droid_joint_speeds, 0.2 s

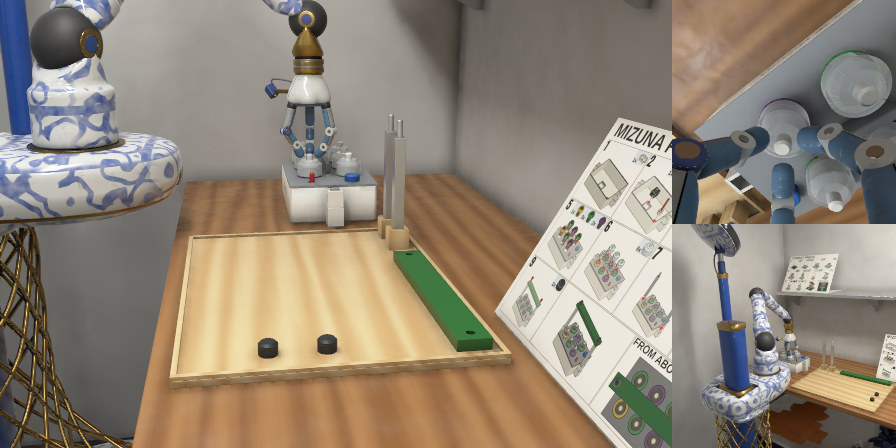R joints -57 43 -47 108 39 48 -33, 476 148 131, 0 -4 -100, 93 37 -1, 24, tips 0 -21 146, 18 9 146, -17 9 146. Torso joints 586. Base. Camera 315 -1283 394, 14 95 -28, 99 -15 0

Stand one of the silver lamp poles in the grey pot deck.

[0.00, 0.00, 0.00, 0.00, 0.00, 0.00, 0.00, 0.78, 0.000, -0.006, 0.005, 0.001, 0.007, 0.001, -0.006, 0.004, 0.005, 0.000, 0.000, 0.000, 0.00]
